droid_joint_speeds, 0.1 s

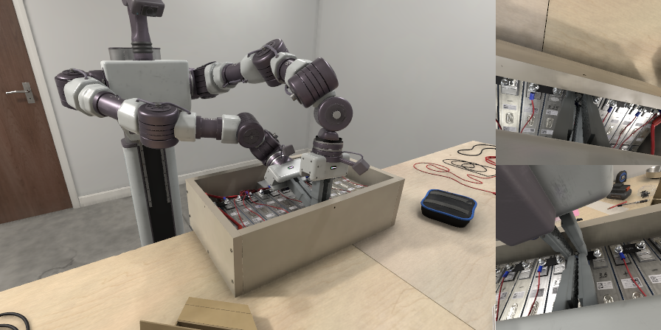R joints 78 -23 -92 53 -41 -68 -50, 671 235 109, 90 5 -43, 5 -100 0, 4. L joints 106 15 -131 46 -64 39 -53, 682 236 104, 7 -12 -99, 2 -99 12, 13. Torso joints 651. Camera 1074 -173 443, -81 45 -38, 49 87 -1

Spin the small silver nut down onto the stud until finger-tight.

[0.00, 0.00, -0.01, -0.02, 0.02, 0.02, -0.01, 1.00, -0.17, -0.40, -0.56, -0.80, 0.15, 0.68, -0.16, 0.87, 0.000]
